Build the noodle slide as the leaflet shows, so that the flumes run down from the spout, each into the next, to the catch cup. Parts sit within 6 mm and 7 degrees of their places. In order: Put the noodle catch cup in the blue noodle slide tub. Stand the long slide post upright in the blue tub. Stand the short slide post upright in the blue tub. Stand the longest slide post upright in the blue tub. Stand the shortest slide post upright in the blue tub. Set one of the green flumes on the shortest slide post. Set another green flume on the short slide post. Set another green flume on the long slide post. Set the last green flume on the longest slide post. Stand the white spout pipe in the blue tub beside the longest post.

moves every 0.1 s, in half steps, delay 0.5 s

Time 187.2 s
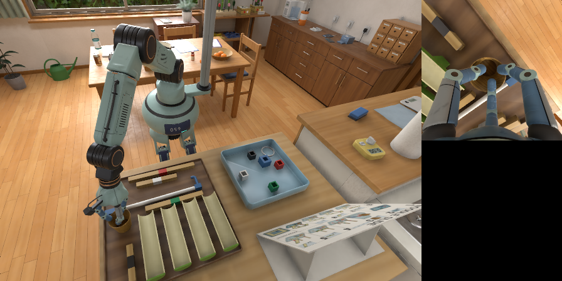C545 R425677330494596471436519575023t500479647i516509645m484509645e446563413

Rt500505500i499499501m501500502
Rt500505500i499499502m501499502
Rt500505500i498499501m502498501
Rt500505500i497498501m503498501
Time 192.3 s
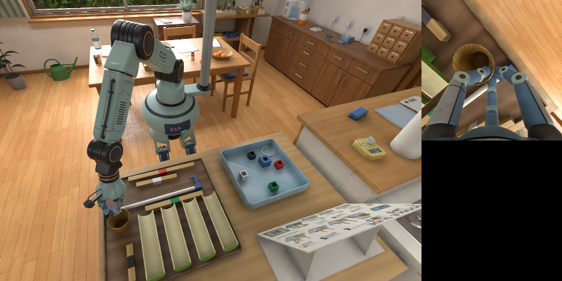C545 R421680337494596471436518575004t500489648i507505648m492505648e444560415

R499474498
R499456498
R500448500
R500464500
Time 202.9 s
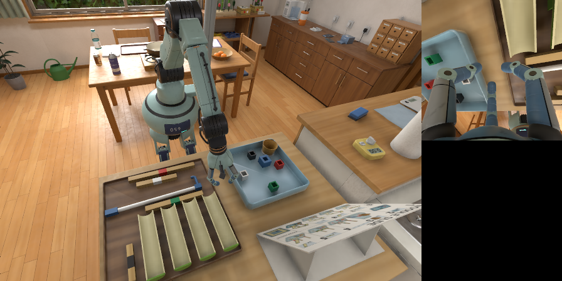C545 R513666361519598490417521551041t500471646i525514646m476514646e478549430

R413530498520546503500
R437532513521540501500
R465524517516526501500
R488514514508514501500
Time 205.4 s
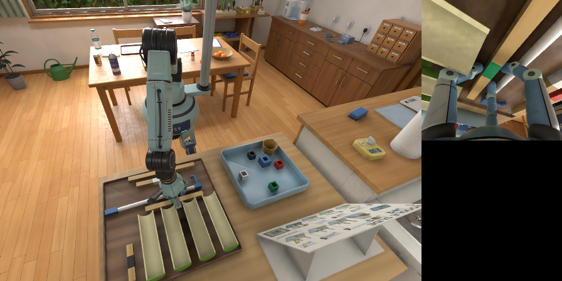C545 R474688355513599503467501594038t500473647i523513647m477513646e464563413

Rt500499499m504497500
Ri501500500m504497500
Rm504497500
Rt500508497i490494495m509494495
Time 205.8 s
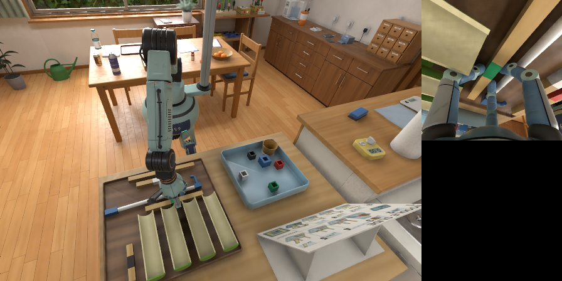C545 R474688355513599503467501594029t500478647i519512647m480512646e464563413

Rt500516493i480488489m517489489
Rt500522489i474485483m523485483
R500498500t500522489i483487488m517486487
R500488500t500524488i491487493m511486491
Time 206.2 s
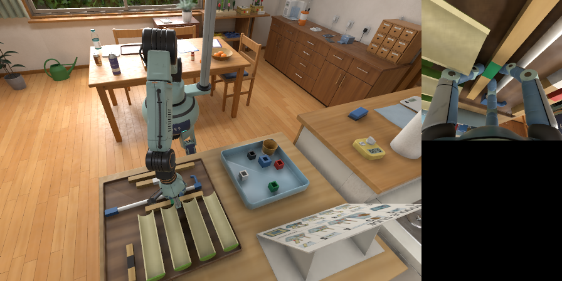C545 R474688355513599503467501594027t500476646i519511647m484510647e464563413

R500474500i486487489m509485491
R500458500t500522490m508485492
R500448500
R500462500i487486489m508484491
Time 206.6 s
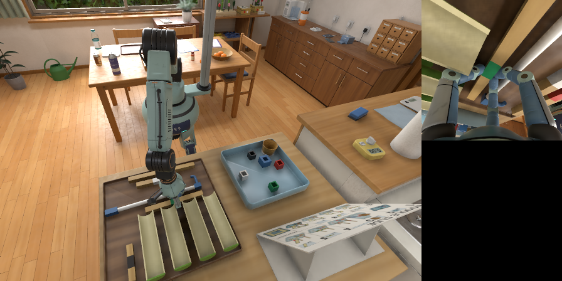C545 R474688355513599503467501594013t500477646i507508642m494508642e464563413

hold
Rt500522489i488486489m507483492
Ri487488489
R499498498
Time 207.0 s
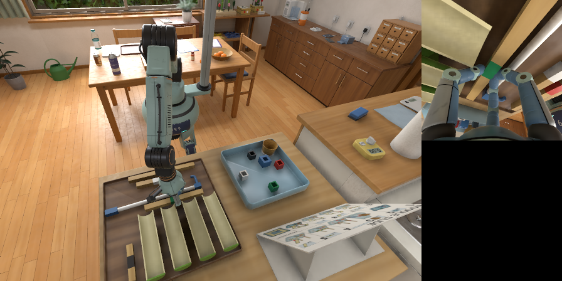C545 R474682355513599503467501594012t500478646i505508642m494508643e464558417

R496490495496500501500
R496478491488498501500i489487490m507482492
R494458482478494501500
R493442475470492500500
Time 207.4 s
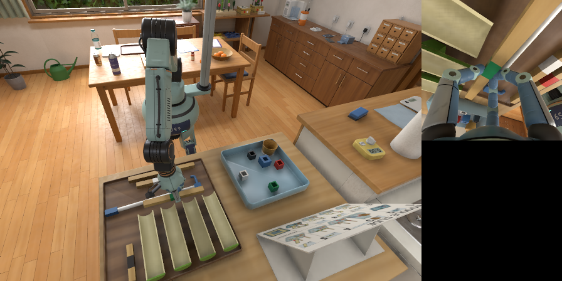C545 R474678355513599503467501594012t500477646i505508642m493507643e464558417

R497430470461488502500t501523488i491486490m507483491
R504426469456482506500
R515430473456480508500
R524436479456478508500t501523488i492486491m507483492
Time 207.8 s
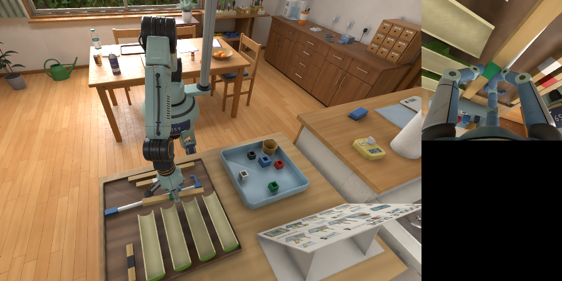C545 R474676354513599500467505594012t500477646i504508641m492507643e464556419

R535440486457476510500
R542448493460476513500t501523488i493485491m506483493
R554454499461474515500
R564460504462474516500
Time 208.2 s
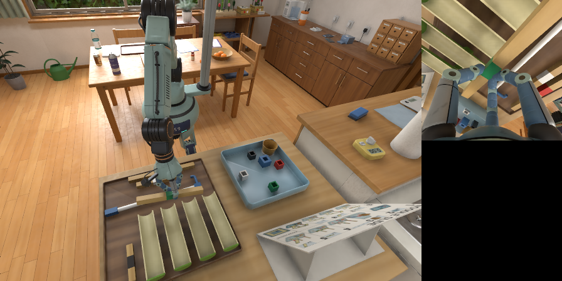C545 R473661347512596474457529586012t500477646i503508641m492506644e463545430

R573468513463472518500t501524488m505483493
R580474519465472520500
R589480525465472520500
R596486527466470521500t501524487i494484491m505484493
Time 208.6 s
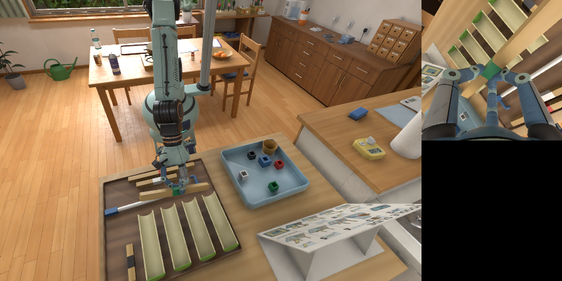C545 R480648343511584446441549564012t500477646i503508641m491506644e465538441

R603494532467470523500
R608500536469470521500
R610506539469470521500
R609510540469472521500t501524487i494483490m504485494
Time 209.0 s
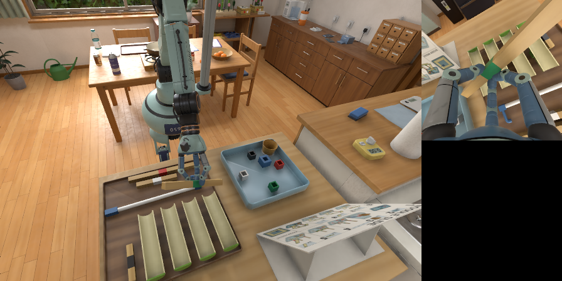C545 R496640345514568428423553535012t500477646i503508641m491506644e470535447

R610514542467474520500
R610516542469476519500t501524487i495482490
R610520545467478520500
R607524544466480518500
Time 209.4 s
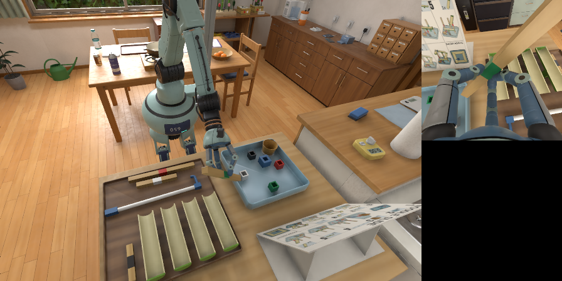C545 R521638352522549416409542500012t500477646i503507641m491506644e481538447

R604530544468482517500t501525487i495481491m503486495
R598536543469486516500
R578548536477490513500
R549554525484492509500
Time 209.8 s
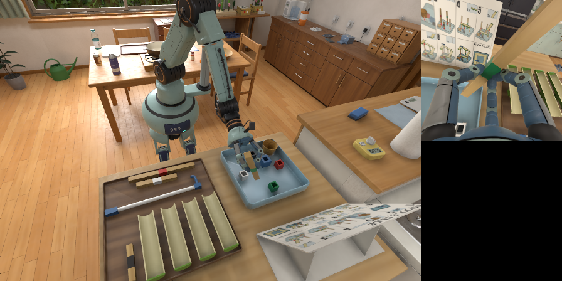C545 R543641360531535411406526478012t500477646i503507641m491506644e492543445

R524542512
R507524502498498501500
R500510500
hold
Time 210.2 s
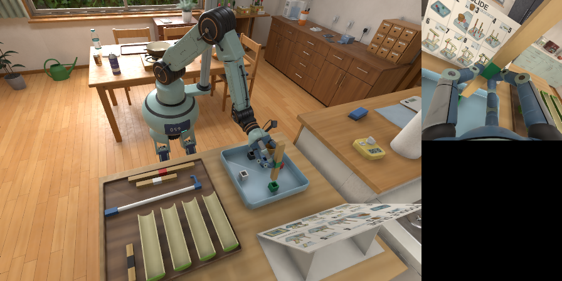C545 R569648370539517409408503461012t500476646i503507641m491505644e514560444

hold
hold
R500502500499500508500
R500508500496498521500
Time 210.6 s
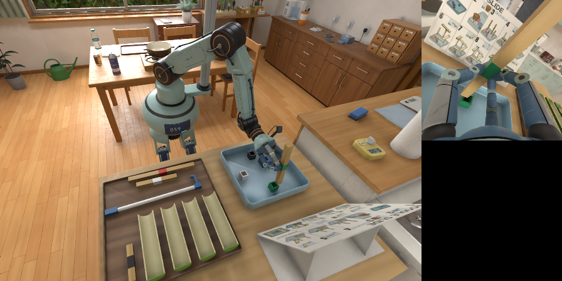C545 R574656373540513410409498459012t500476646i503507641m491505644e519566443

R500510500494498522500
R500510500497498512500
R501510502
R498512501
R498512501
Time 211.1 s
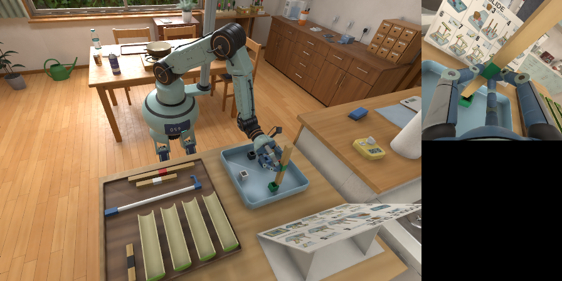C545 R574656373540515410409494459012t500476646i503507641m491505644e519566443

R500512500
R500512500i496481491m503487495
R500510500
R500510500
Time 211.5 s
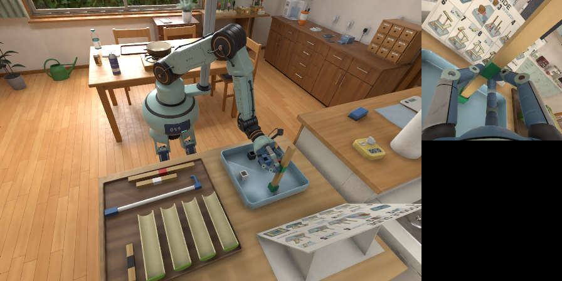C545 R574659373540516410410485458012t500476646i503507641m491505644e520568442

R500512500
R500512500
R500510500
R500510500
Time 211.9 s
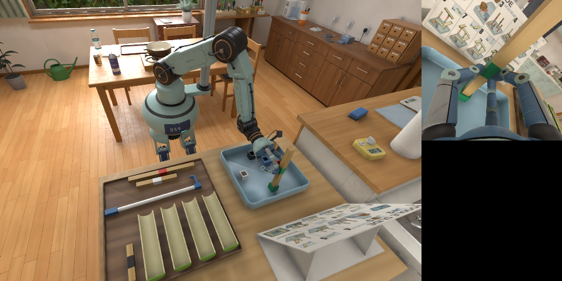C545 R573661373540516410411485458012t500476646i503507641m491505644e521570441

R500512500
R500512500
R500512500
Rt501526486i496481491m503487496
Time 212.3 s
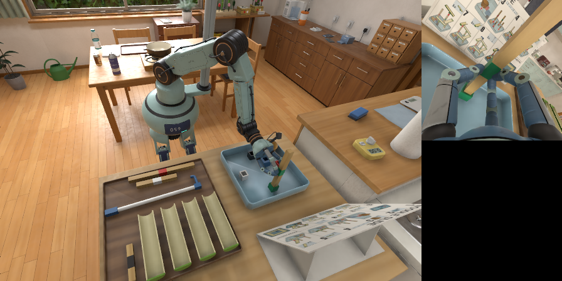C545 R574664373540516410410486458012t500476646i503507641m491505644e522572441

R502500499500500500500
R500500500501500502500
hold
hold
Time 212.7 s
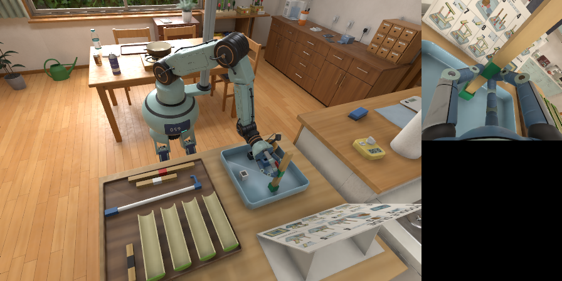C545 R574665373540516410410486458012t500477646i503507641m491506644e523574440

hold
hold
Rt501521489i496486493m504492496
Rt500508497i498495498m501496499
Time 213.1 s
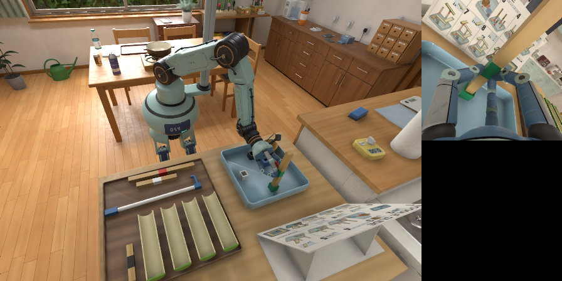C545 R574665373540516410410486458012t500477646i503507641m491506645e522573440

Rt500499500i501500500m499500500
Rt500497500i503501500m497501500
Rt500496500i504502500m496502500
Rt500493500i516506503m487507501
Ri519506505
Rt500499500i515504504
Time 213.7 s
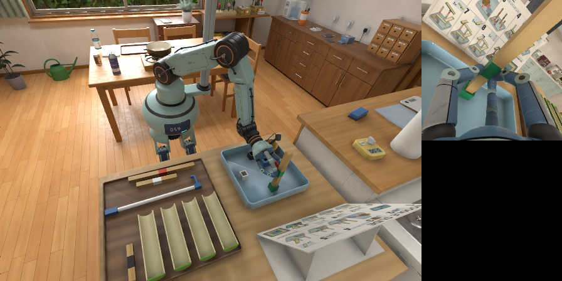C545 R574665373540516410410486458014t500475646i503508641m490506645e522573440

Rt500504500m496502501
R494498509i503500501m498501501
R489494521t500501500m499500500
R485488539t500500501i502500501m499501500
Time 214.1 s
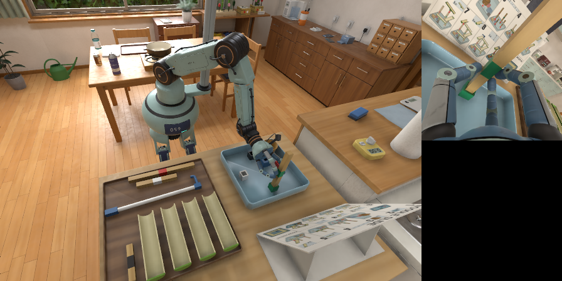C545 R574666373540516410410486458034t500468647i516512644m480511646e523573440

R479480551501496504500t500499500
R463476541508490517500t500501500
R449478522516484531500t500500499
R434488503519480541500
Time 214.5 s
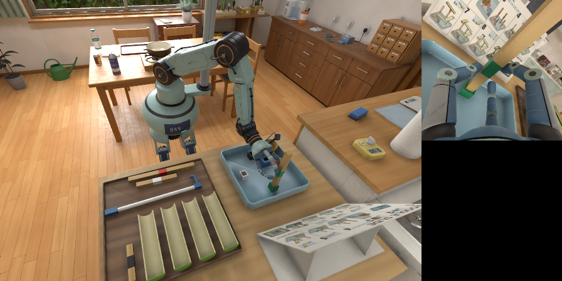C545 R572665375540516410410486458039t500472646i523514646m476514646e522572441

R427498490518480544500
R419504483516480543500
R415504482516480543500
R410504478516480543500
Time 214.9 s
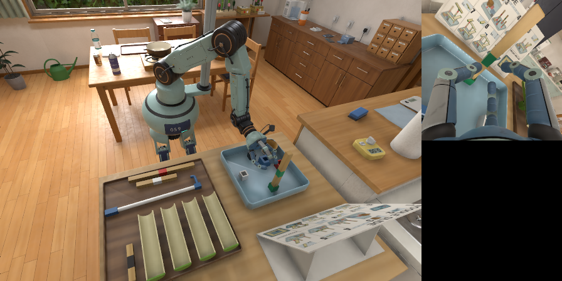C545 R567661383543523413414480452041t500471647i524514647m476514646e519565445

R402504474516480543500
R398504472516480543500
R395504472514478542500
R391504473514478542500
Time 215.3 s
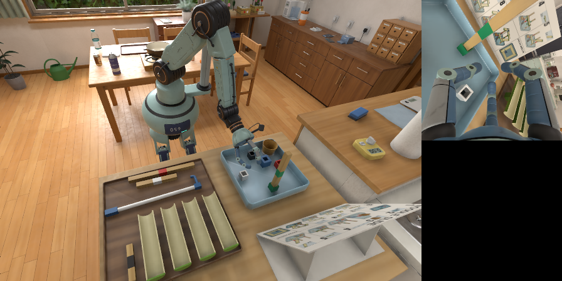C545 R548662381543551425435460435041t500471646i524514647m476514646e498548444

R388504472516478543500
R388506475516480543500
R386508479516480541500
R384508480519480538500
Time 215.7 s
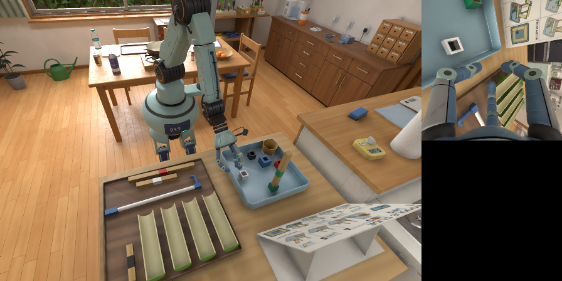C545 R525663376534571439462451422041t500471646i525514647m476514646e483540444

R383508481521480537500
R381510485524480537500
R380514491525480536500
R382520497528480534500
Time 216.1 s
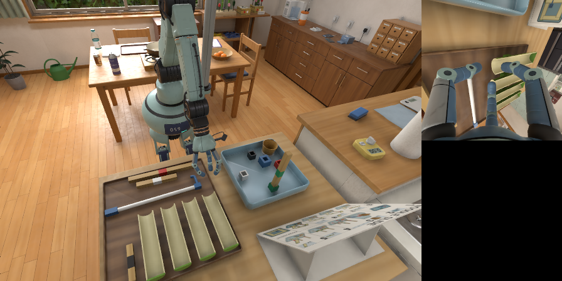C545 R500665372518586452492453412041t500471646i525514647m476514646e473537444

R391528505531482531500
R414538513529488525500
R437548520526492518500
R466540518518496511500
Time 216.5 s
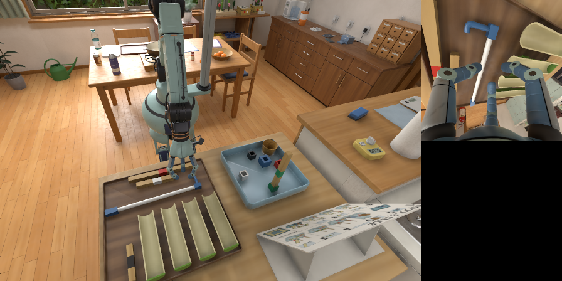C545 R473668370500595469517470406041t500471646i525514647m476514646e466538440

R487524510
R499512506502500503500
hold
hold
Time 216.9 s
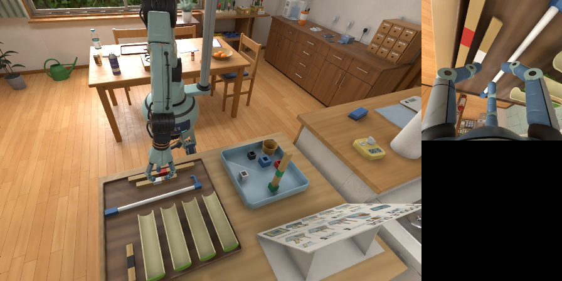C545 R454674373485598488530493405041t500471646i525514647m476514646e463542434

hold
hold
R502514499
R504528499500502500500
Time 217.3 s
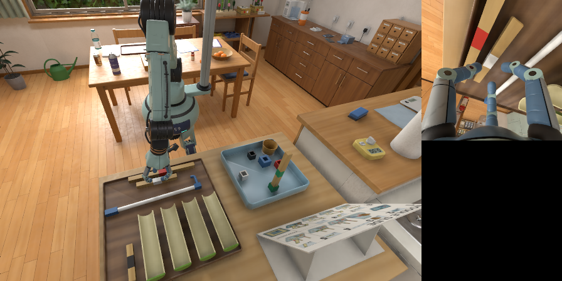C545 R451679375482598494531500405041t500471646i525514647m476514646e463546429

R503530500
R502524499
R500520500
R502514499
R504506492
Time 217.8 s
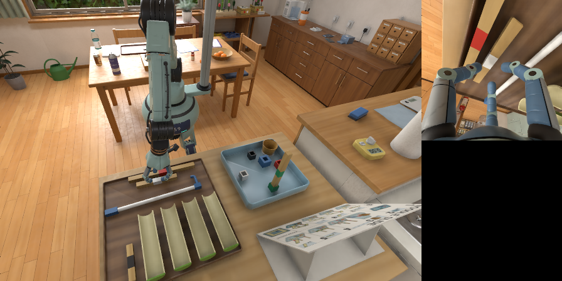C545 R451681375481598494531500405041t500471646i525514647m476514646e463548427

R506502485
R505500484
R503500488
R501498494
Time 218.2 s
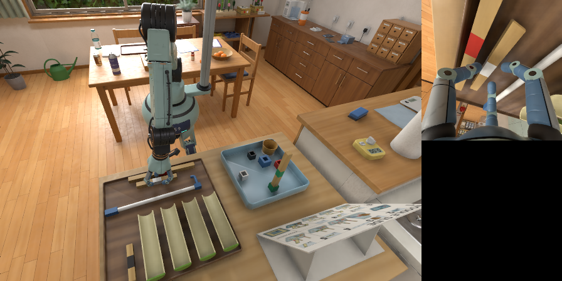C545 R452686375481598494530500405041t500471646i525514647m476514646e463550424

R500496500
R500488503
R501480504
R510480507
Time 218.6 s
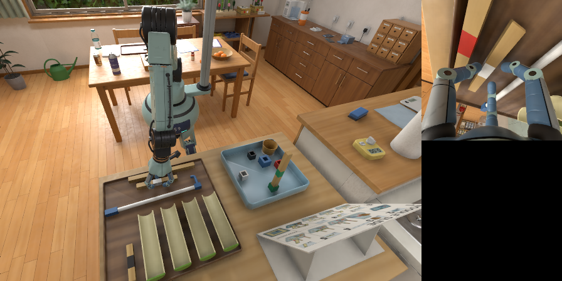C545 R453686372481598494530500405041t500471646i525514647m476514646e464552423

R519484508
R522484509
R523486510
R519490508
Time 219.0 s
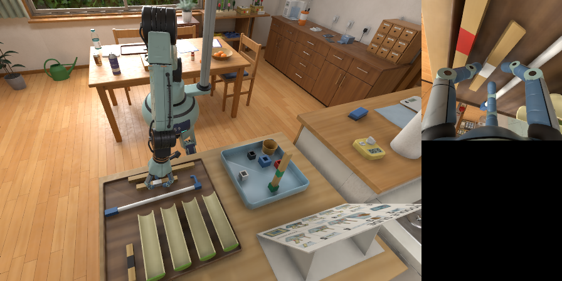C545 R453685372481598494530500405041t500471646i525514647m476514646e464551423

R514492505
hold
R503498500
hold
